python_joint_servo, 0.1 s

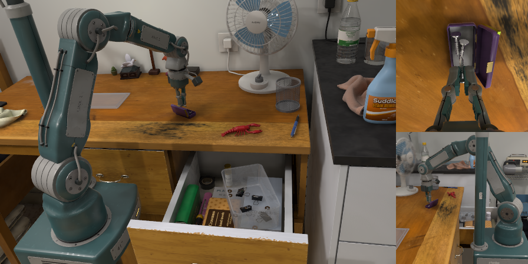R joints -67 24 96 0 62 -83, 213 467 975, -2 -4 -100, -49 -87 4, 4. Camera 559 -594 1514, -23 82 -51, 97 21 -11
arm.servo_j([-1.177, 0.421, 1.680, 0.003, 1.080, -1.452])
arm.gripper.move(0.004)

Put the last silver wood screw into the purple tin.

arm.servo_j([-1.178, 0.435, 1.693, 0.003, 1.052, -1.452])
arm.gripper.move(0.000)
